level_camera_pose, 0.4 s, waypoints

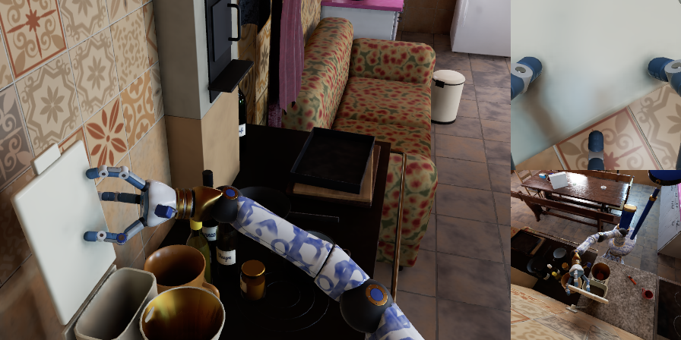R -294 559 756, -94 -21 -26, -10 -55 83, 107, tips 0 -63 146, 53 31 146, -51 30 147. Camera 1074, 0 54 84, 100 0 0
R427640439406479474490445583107t500500500i500500500m500500500

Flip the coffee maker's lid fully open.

R426640438407476474491445583101t500506501i497500501
